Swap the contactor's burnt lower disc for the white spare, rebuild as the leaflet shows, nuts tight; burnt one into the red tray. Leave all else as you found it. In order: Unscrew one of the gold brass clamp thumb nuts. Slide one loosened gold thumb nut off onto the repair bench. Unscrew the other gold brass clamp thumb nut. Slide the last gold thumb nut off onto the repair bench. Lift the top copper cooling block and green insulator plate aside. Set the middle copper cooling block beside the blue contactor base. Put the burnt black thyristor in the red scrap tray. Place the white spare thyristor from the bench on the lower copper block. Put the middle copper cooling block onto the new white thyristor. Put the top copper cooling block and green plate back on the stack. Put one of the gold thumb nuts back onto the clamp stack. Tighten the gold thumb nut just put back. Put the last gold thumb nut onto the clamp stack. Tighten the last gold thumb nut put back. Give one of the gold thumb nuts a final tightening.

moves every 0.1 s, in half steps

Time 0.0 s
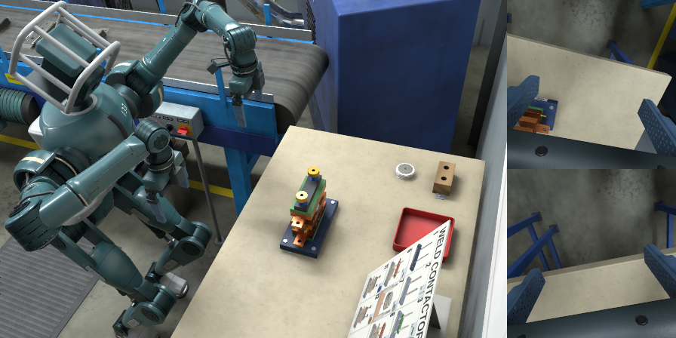C544 R423730463500600499537501593110e367687415 L472713525501600500538499593110e439672592

hold
R500496500 L500496500
R500484500e500484500 L500484500e500484500
R500468500e500466500 L500468500e500466500
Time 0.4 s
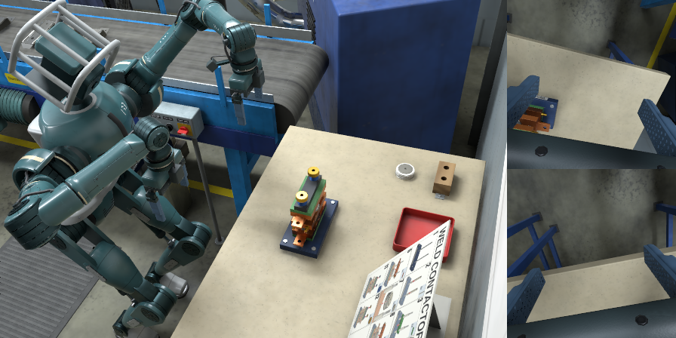C544 R423727463500600499537501593110e367686415 L472711525501600500538499593110e439670592

R500456500e500458500 L500456500e500458500
R500448500e500456502 L500450500e498458498
R500452500e500458502 L500452500e498458498
R500460500e500460500 L498460500e500460500
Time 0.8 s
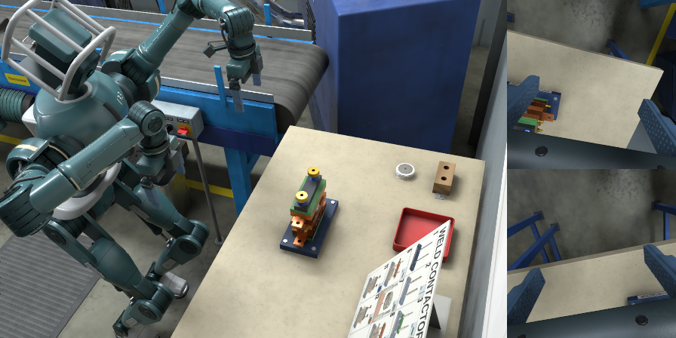C544 R423716463500600499537501593110e367676415 L472700525501600500538499593110e438661591

R500462500e500460500 L500460500e500460500
R500460500e500460500 L500460500e500460500
R500460500e500460500 L500460500e500460500
R500462500e500460500 L500462500e500460500
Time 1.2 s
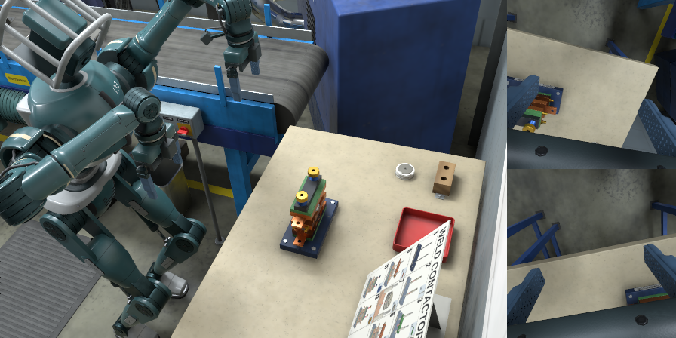C544 R423707463500600499537501593110e367667415 L472691525501600500538499593110e438652591

R500464500e500462500 L500464500e502462500
R500472500e500464498 L500472500e502464502
R500486500e500478498 L500484500e502476504
R500496500
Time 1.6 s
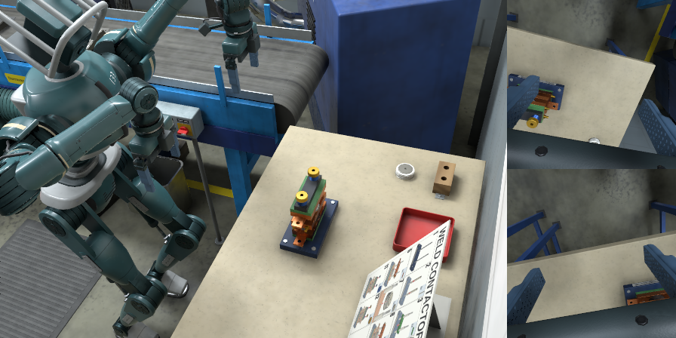C544 R423703463500600499537501593110e367660415 L472686525501600500538499593110e439645592

hold
hold
hold
hold
B504501495
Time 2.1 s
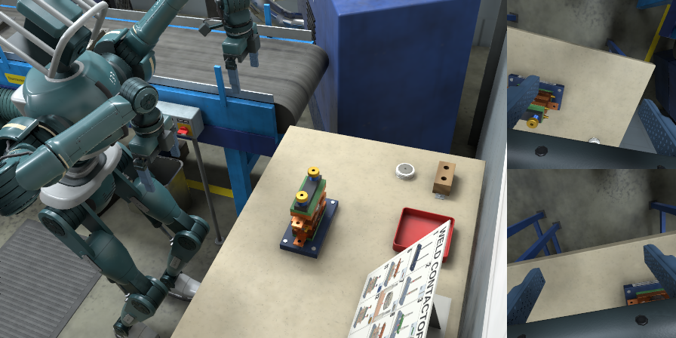C544 R423703463500600499537501593110e367660415 L472686525501600500538499593110e439645592

B512503484
B524505470
B535506456
B544508445
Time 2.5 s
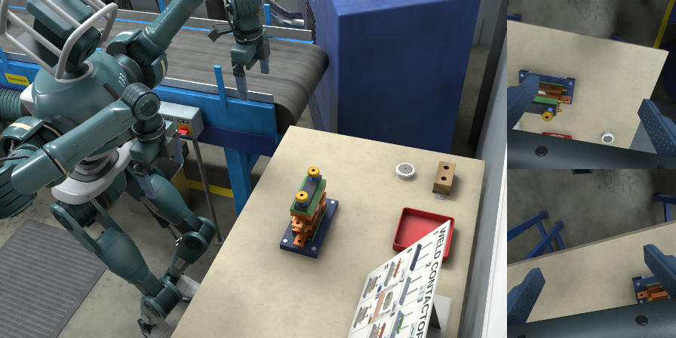C544 R425702455501600499544501590110e366660412 L480686513501600500545500589110e453645582

L502502498 B550509437
B554509431
B556509428
B557509428
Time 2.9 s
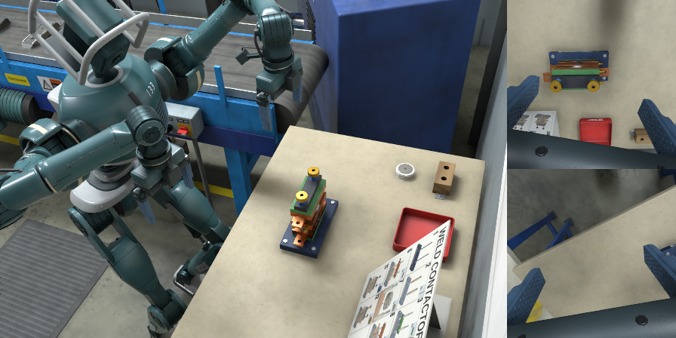C544 R431703435500600499562501579110e363660405 L496687481501600500563499578110e483645554

B554509431
B549508437
B542507446
B533506458
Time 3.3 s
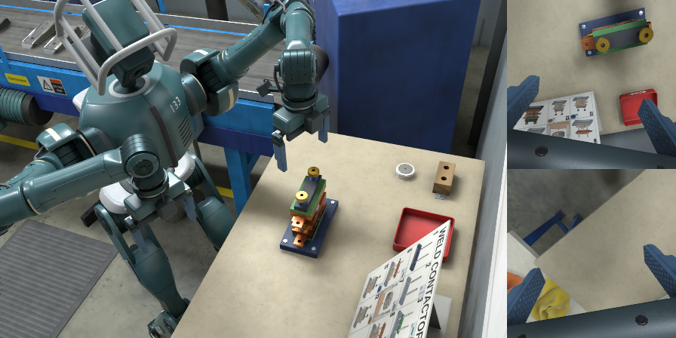C544 R431703415500600499576501565110e359660399 L504687447501600500577499564110e505645522

B522505471
B511503485
hold
hold
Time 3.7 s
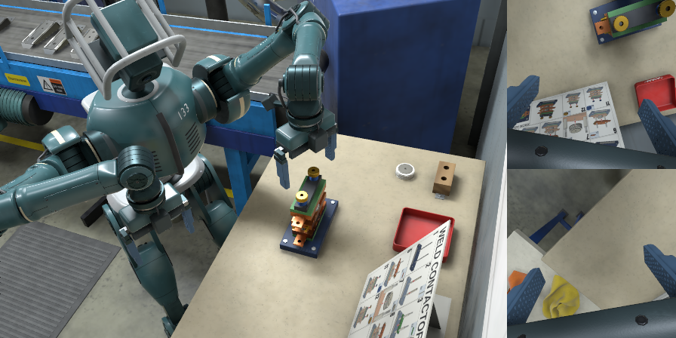C544 R431703410500600499579501561110e358660398 L505687438501600500580499560110e511645512

hold
hold
L500502500
L500506506500502500500
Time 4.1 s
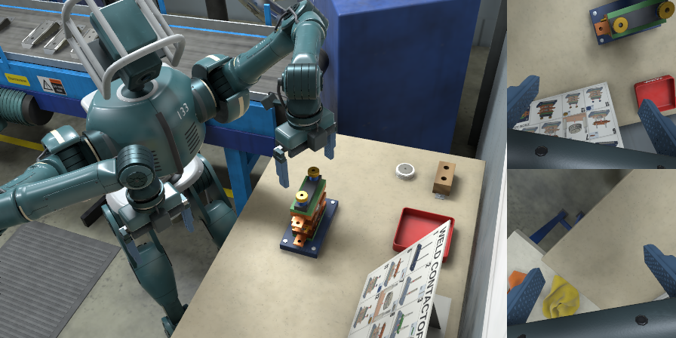C544 R430703410500600499579501561110e358660398 L505687438501600500580499560110e511645513

L500510514500504500460
L498522528500514500460
L497534540500524500460
L497548552500534502460
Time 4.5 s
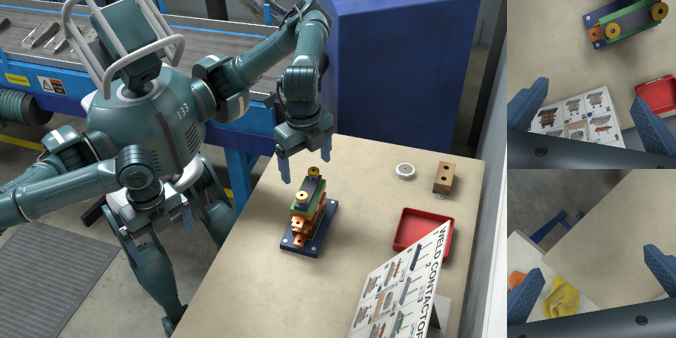C544 R430703410500600499579501561110e358660398 L504691444501600500586499551086e515647518

L497562558500542502460
L497570554500546500464e533532549
L497572548500544500500e527530540
L497566532502534500500
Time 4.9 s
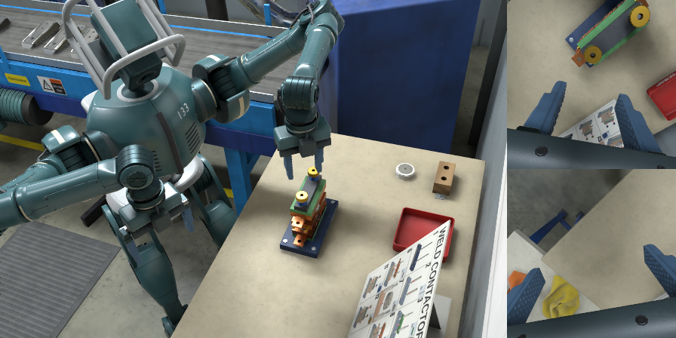C544 R430703410500600499579501561110e358660398 L504706456500600500598500521050e522654529

L498558518502522500500
L500542508
L500524502500502500500
L500510500
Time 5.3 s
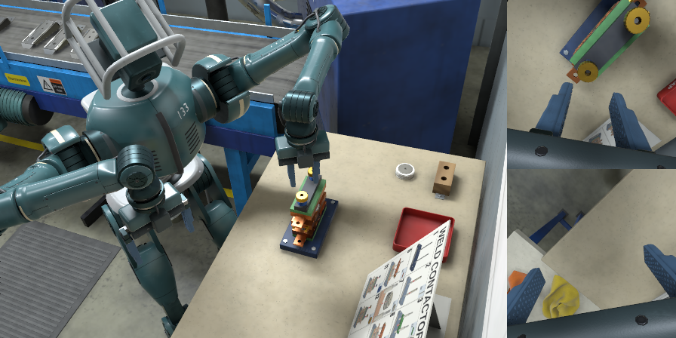C544 R431703410500600499579501561110e358660398 L503716458500600500599500511041e525658530

L500502500
hold
L500500500
hold
L496506504500504500500
L492514506500506500500
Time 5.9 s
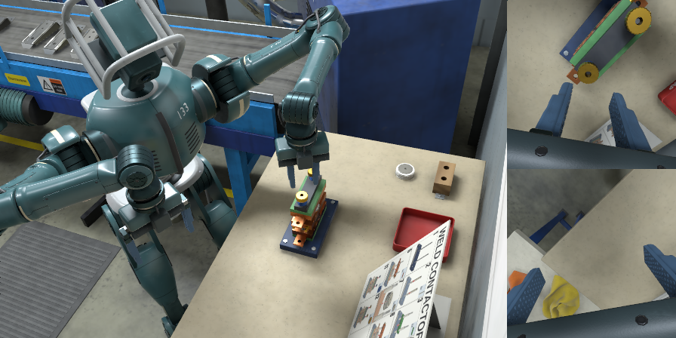C544 R430703410500600499579501561110e358660398 L503716458500600500600500510041e525658531

L492530506500506500500
L494544506500504500500e506510500
L496550504e506512498
L498546502e506514496
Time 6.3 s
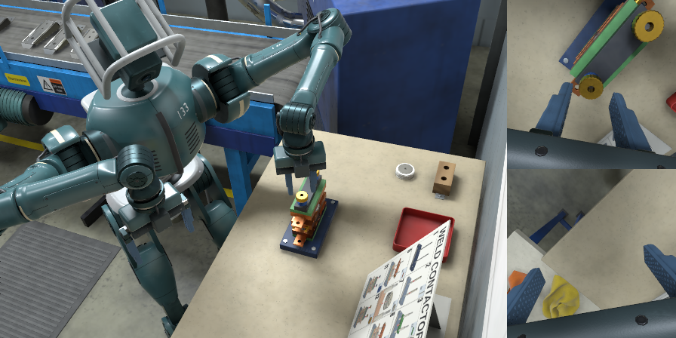C544 R431703410500600499579501561110e358660398 L502725459500600500600500506041e526661530

L500534500e504510496
L500522500
L500510500
L500504500
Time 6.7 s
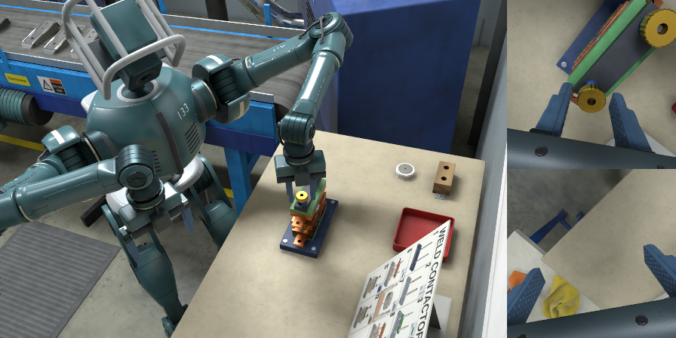C544 R430703410500600499579501561110e358660398 L502730459500600500600500506041e527662529

hold
hold
L500500500500500500460
L500500500500500500460
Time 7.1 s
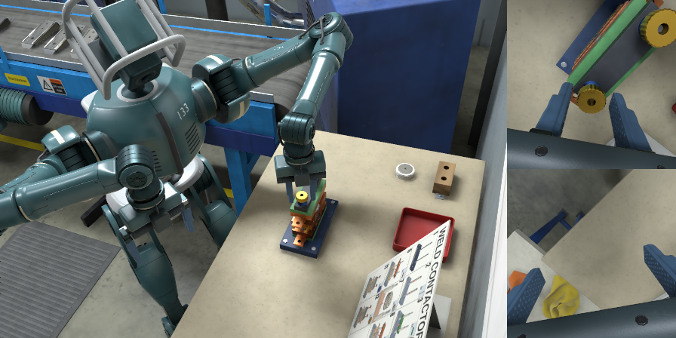C544 R430703410500600499579501561110e358660398 L502731459500600500600500507038e527663529

L500498500500500500462
hold
L500498500500492500500
L500498500498452500500
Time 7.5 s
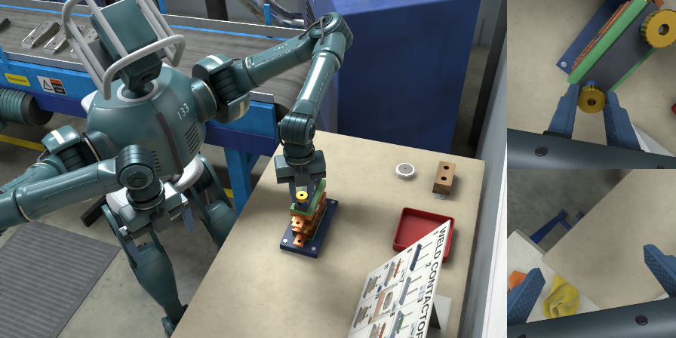C544 R431703410500600499579501561110e358660398 L502731460500600500600500509027e527662529

L500498500498408500500e490482500
L500498500500388500500
L500498500500382500500
L500498500500380500500e496494498
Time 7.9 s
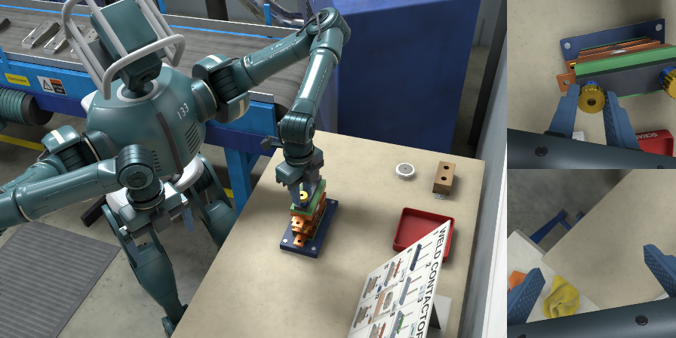C544 R431703410500600499579501561110e358660398 L502731460501600499566500576027e525659530

L500498500500382500500
L500498500500382500500e502502500
L500498500500384500500
L500498500500384500500e500500500
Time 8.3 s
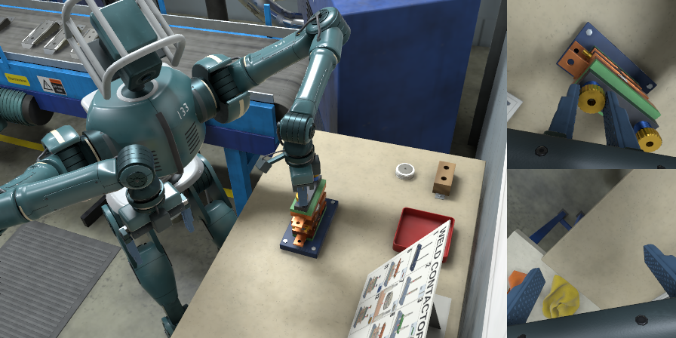C544 R431703410500600499579501561110e358660398 L502731460501600500483500598027e525659530

L500498500500384500500
L500498500498384500500e500500502
L500498500500384500500
L500498500500384500500e498498500
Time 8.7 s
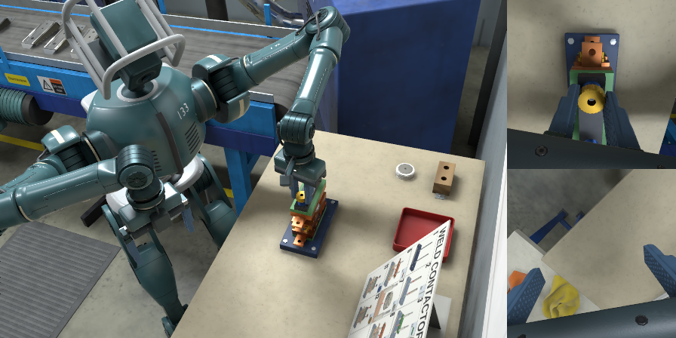C544 R431703410500600499579501561110e358660398 L502731460501600500413501549027e525658529

L500498500498384500500e504506502
L500498500498382500500
L500498500500382500500e500500500
L500498500500384500500
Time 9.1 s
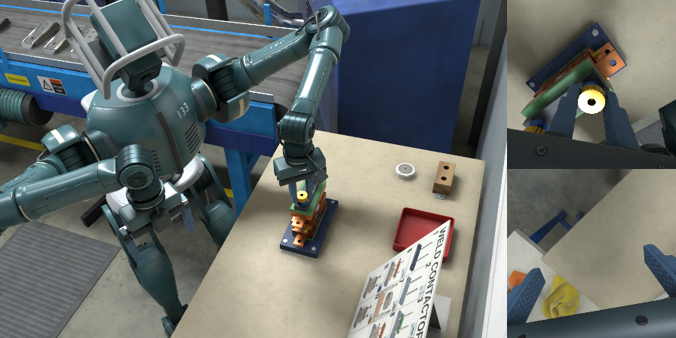C544 R430703410500600499579501561110e358660398 L502730460501600500407501463027e525658529

L500498500498384500500e500502502
L500498500500384500500
L500498500500384500500e500498500
L500498500498384500500e504506502
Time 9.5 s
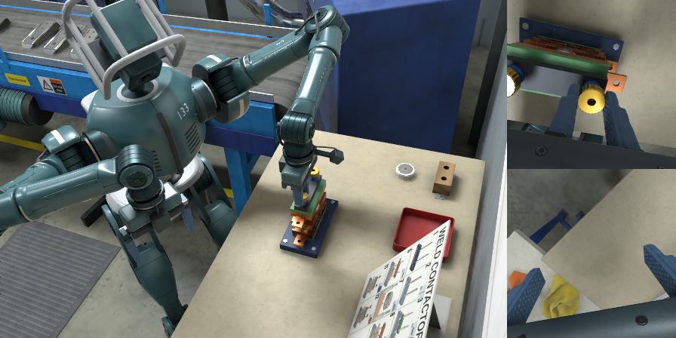C544 R430703410500600499579501561110e358660398 L502730460501600500469500405027e525658529

L500498500500384500500
L500498500500384500500e500500500
L500498500498390500500
L500498500500432500500
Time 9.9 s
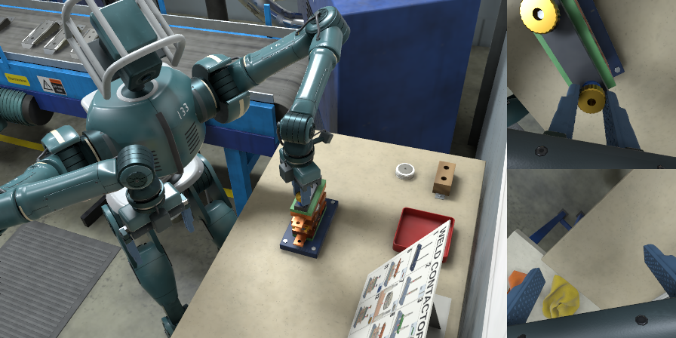C544 R431703410500600499579501561110e358660398 L502730460501600500552500415027e525658530

L500498500500476500500
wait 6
L500496500
hold
hold
L500496500500500500510
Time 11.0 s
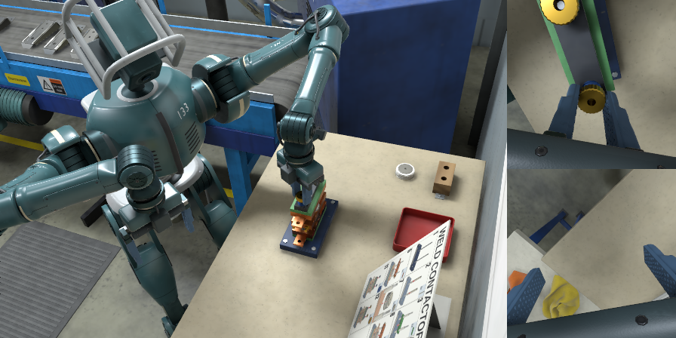C544 R431703410500600499579501561110e358660398 L502730460500600500561500421027e524658529

hold
hold
hold
L500502500500526500500
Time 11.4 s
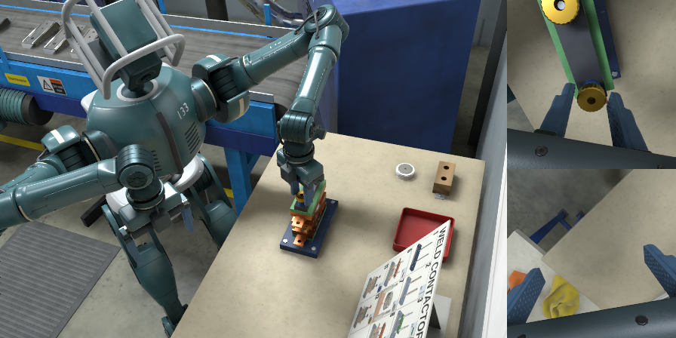C544 R431703410500600499579501561110e358660398 L502730459501600500561500421037e524657530

L498502502500574500500
L500502502500606500500
L500500500500614500500
L500500500500616500500e508518500
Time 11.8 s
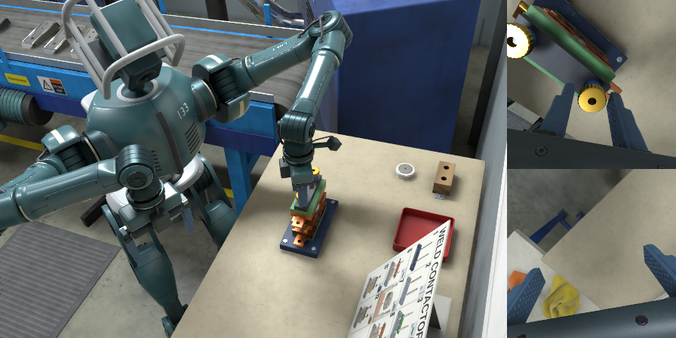C544 R431703410500600499579501561110e358660398 L501730460500600500496500400037e527662530

L500500500500616500500
L500500500500616498500
L502500500500616500500e508516500
L500500500500616500500
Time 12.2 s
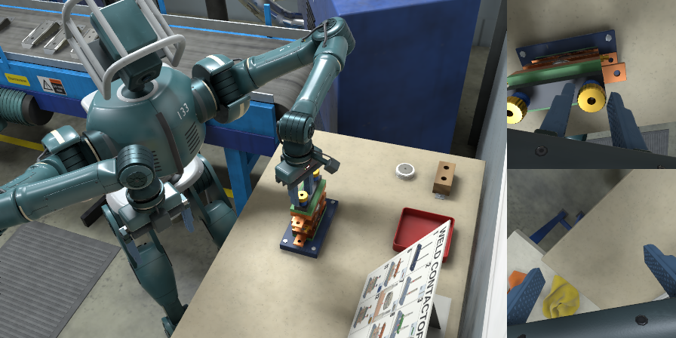C544 R431703410500600499579501561110e358660398 L502730460501600500420500440037e529666530

L500500500500616500500
L500502500500616500500e506514500
L500500500500616500500
L500500500500616500500
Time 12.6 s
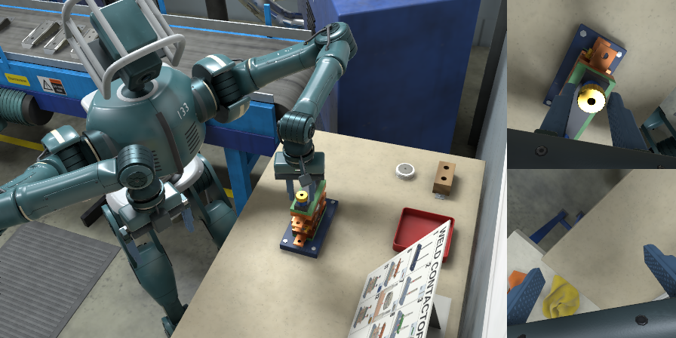C544 R431703410500600499579501561110e358660398 L501730460501600500403501524037e530669530

L500500500500616500500
L500500500500616500500e504512500
L500500502502616500500
L500500500502616500500
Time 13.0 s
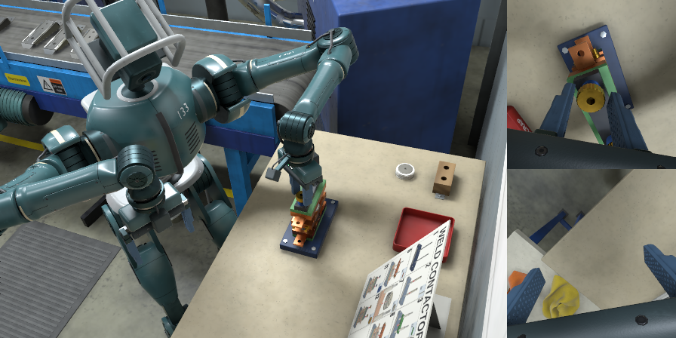C544 R430703410500600499579501561110e358660398 L501730460501600500457500590037e531673529

L500500500500616500500e502510498
L500500500500616500500
L500500500500616500500
L500500500500614500500e502508498
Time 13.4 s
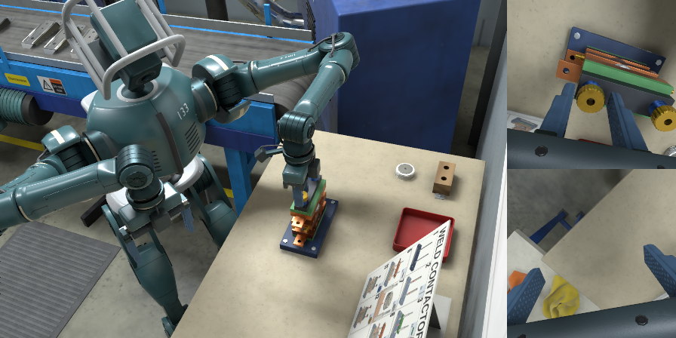C544 R430703410500600499579501561110e358660398 L501730460501600500543500590037e532676529

L500500500500616500500
L500500500500616500500
L500502500502616500500e502510496
L500500500502590500463
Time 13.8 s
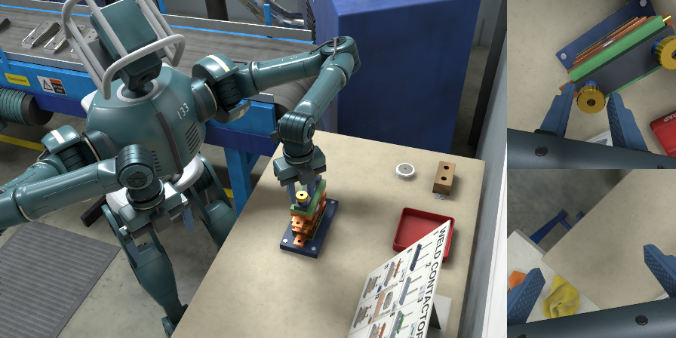C544 R431703410500600499579501561110e358660398 L501730460500600500597500525037e533678529

L500500500500544500500
hold
hold
hold
hold
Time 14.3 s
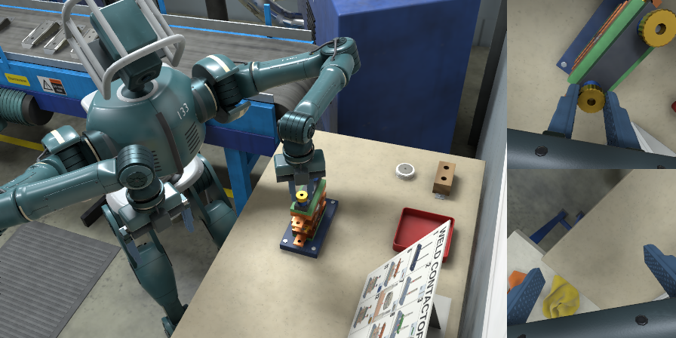C544 R430703410500600499579501561110e358660398 L501730460501600500600499506028e533679529

L500500500500472500500
L500500500500426500500
L500500500500396500500e498486504
L500500500500386500500
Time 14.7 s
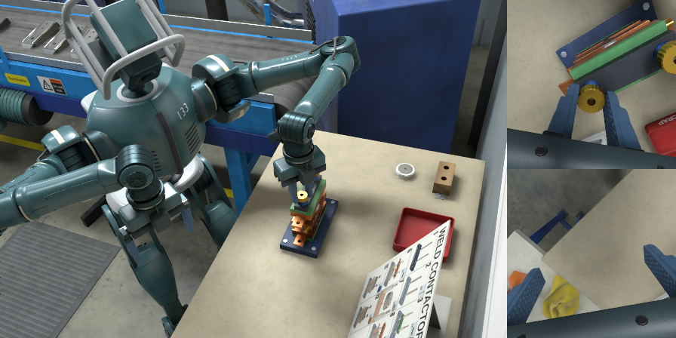C544 R430703410500600499579501561110e358660398 L501730460501600500586500551028e532677529

L500500500500384500500
L500500500500382500500e496488500
L500500500500384500500
L500500500500384500500
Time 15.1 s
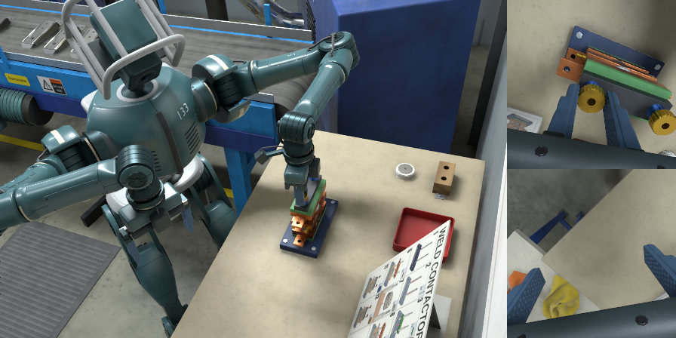C544 R430703410500600499579501561110e358660398 L501730459500600500515500599028e532675529

L500500502500384500500e496484504
L500500502500384498500
L500500502500384498500
L500500502498384500500e494486502
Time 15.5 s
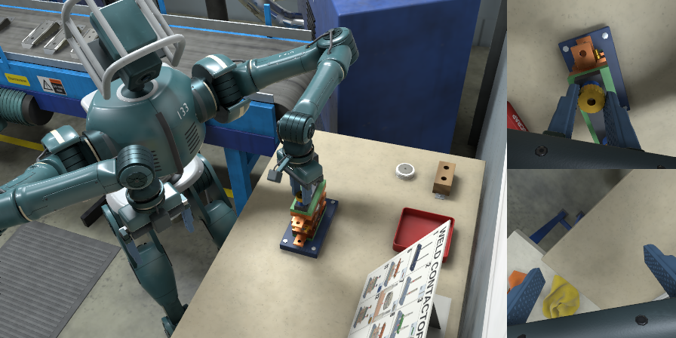C544 R430703410500600499579501561110e358660398 L501730459501600500433500574028e531672529

L500500502498384500500
L500500502500384500500
L500500502500384500500e494482502
L500500502500382500500
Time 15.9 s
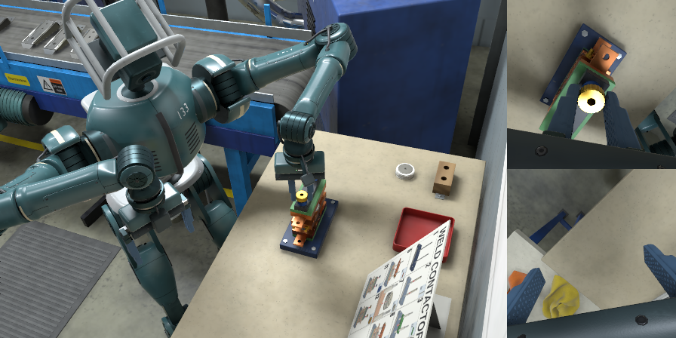C544 R431703410500600499579501561110e358660398 L501730459500600499400500496028e530669530

L500500502500384500500
L500500502500384500500e492482502
L498500502500384500500
L498500502500382500500
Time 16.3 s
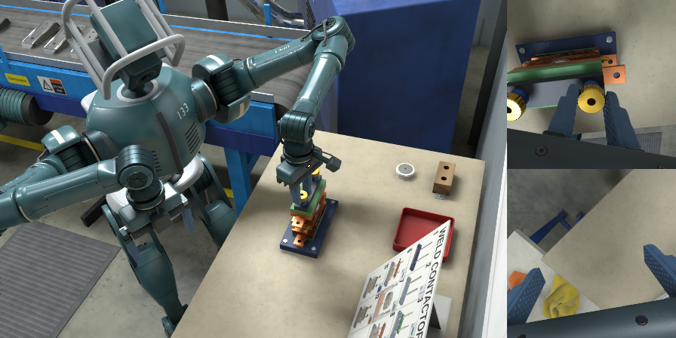C544 R430703410500600499579501561110e358660398 L502730459501600499440500420028e528665530

L498500502500382500500e490478500
L498500502500384500500
L498500500500384500500
L498500500500384502500e486476500
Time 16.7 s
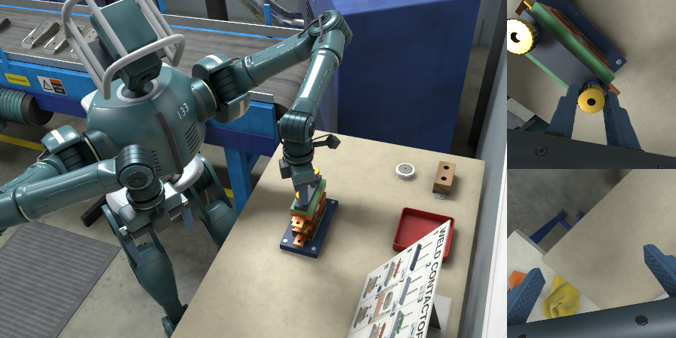C544 R431703410500600499579501561110e358660398 L502730460501600500524500403028e526661530

L498500500500410500500
L498500500500458500500
hold
hold
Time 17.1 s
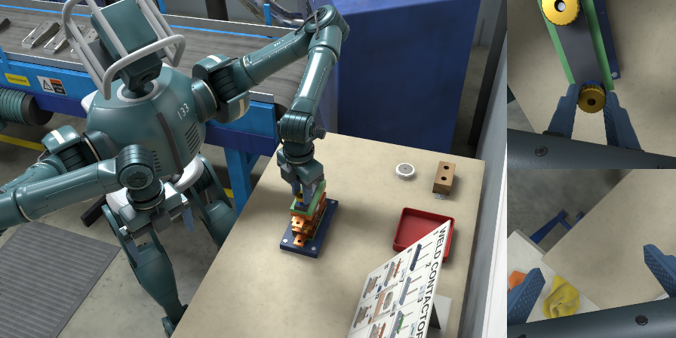C544 R431703410500600499579501561110e358660398 L502730460501600500561499421028e524658530

L498500500500500500510
L498500500500500500509
hold
hold
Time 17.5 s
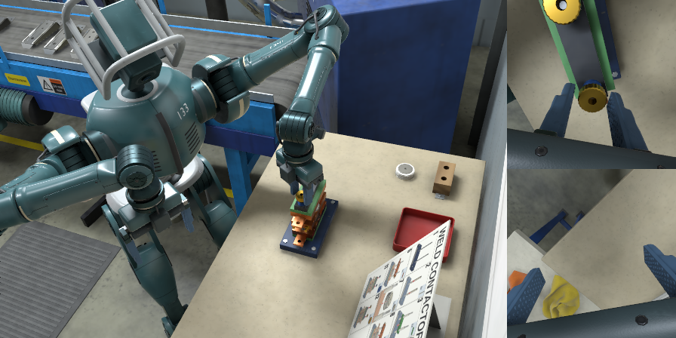C544 R430703410500600499579501561110e358660398 L501730460501600500561499421037e524658529

L500500500500510500500
L500500500500550500500
L500500500500592500500
L500500500500612500500
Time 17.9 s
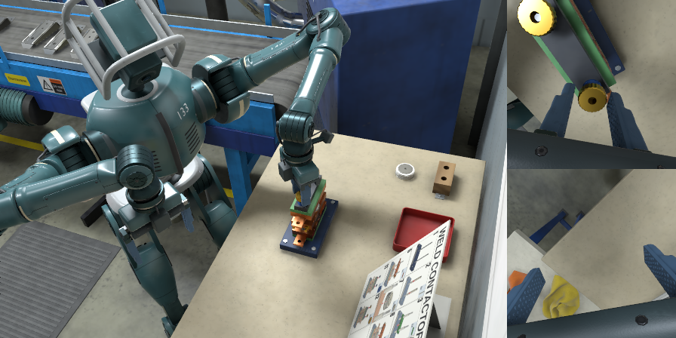C544 R430703410500600499579501561110e358660398 L501730460501600500528500404037e526660530

L500500500500616500500e510518502
L500500500500618500500
L500500500500616500500
L502502500500614500500e508518500
